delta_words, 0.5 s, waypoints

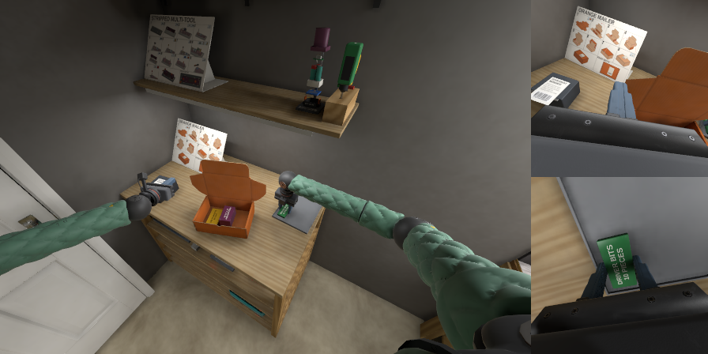R 106 828 678, 0 100 0, 84 0 -54, 44. L -411 590 642, 16 26 95, 99 0 -16, 0. Base. Camera 852, 0 66 75, 100 0 0

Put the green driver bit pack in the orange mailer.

R left 1 up 65 near 8 ccw 1 close 6 L right 0
